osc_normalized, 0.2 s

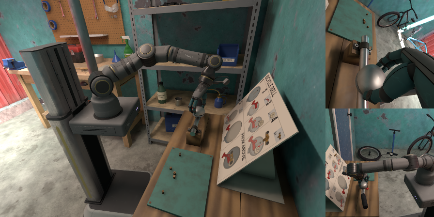R 517 -7 110, 0 0 -100, -70 -71 0, 49, tips 12 9 105, 20 71 106, 5 70 106. Base. Camera 479 -676 506, -16 85 -50, 99 15 -7

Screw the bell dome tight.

[0.001, 0.000, 0.022, 0.000, -0.002, 0.018, -0.24, -0.010, -0.055, 0.003, 0.002, 0.034, 0.001, -0.002, 0.034, 0.004, 0.000, 0.000, 0.000]
